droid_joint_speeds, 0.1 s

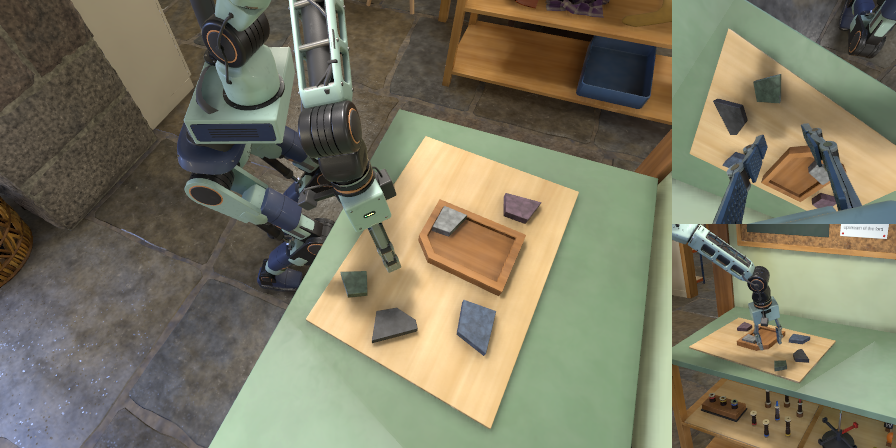R joints 23 31 -45 108 48 47 64, 342 -418 92, 27 -9 -96, -33 93 -18, 62. Torso joints 238. Base. Camera 323 -768 731, -10 53 -85, 100 6 -7

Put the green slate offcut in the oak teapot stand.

[1.05, 0.30, 0.27, -0.21, 0.70, 0.77, -0.40, 0.55, 0.001, 0.000, 0.000, 0.00]
